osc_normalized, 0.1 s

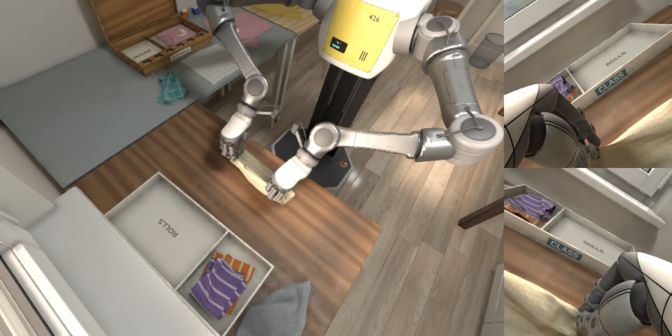R 695 -72 88, 7 10 -99, 99 -11 6, 0, tips 19 49 132, 20 62 137, 6 56 134, -11 52 131. L 716 107 88, 5 -11 -99, -99 11 -6, 0, tips 18 -49 132, 25 -61 136, 6 -58 134, -11 -55 131. Base. Camera 1082 261 774, -46 -31 -83, -63 77 6

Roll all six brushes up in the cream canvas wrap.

[-0.041, 0.003, 0.011, -0.005, -0.020, 0.000, 1.00, 0.000, 0.000, 0.000, 0.000, 0.000, 0.000, 0.000, 0.000, 0.000, 0.000, 0.000, 0.000, -0.036, 0.004, 0.012, -0.004, -0.021, -0.001, 1.00, 0.000, 0.000, 0.000, 0.000, 0.000, 0.000, 0.000, 0.000, 0.000, 0.000, 0.000, 0.000, 0.000, 0.000, 0.000]
